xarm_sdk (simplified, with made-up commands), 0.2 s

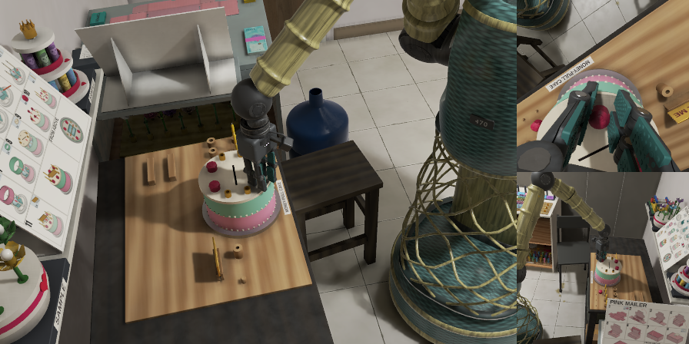R 652 -331 151, 0 -1 -100, 100 -1 0, 24. Camera 1337 366 1104, -50 -52 -69, -64 76 -11
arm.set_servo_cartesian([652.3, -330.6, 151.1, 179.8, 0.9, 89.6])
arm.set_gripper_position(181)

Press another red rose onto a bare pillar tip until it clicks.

arm.set_servo_cartesian([651.4, -330.5, 134.9, 180.1, 0.2, 89.6])
arm.set_gripper_position(101)
